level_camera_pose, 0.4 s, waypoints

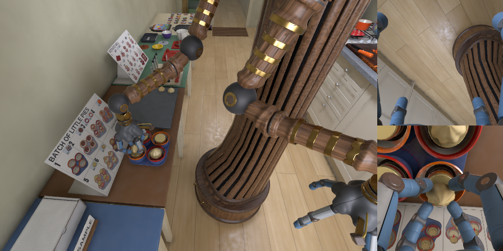R -282 756 585, 0 100 0, -71 1 -70, 41, tips 0 -30 179, 32 0 179, 0 31 179, -31 0 178. L 431 618 192, 0 100 0, -100 0 -10, 195, tips 0 110 179, 110 0 179, 0 -110 179, -110 0 179. Base. Camera 841, -1 72 70, 100 1 0
R430689396500600500429501430041t500500500i500500500m500500500r500500500 L608655298500600500400500490195t500500500i500500500m500500500r500500500 B500500500

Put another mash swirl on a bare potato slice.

R429693397500600500429500430027t500503499i494500498m500496498r504500498 L608654298499600500400499492195 B500501500
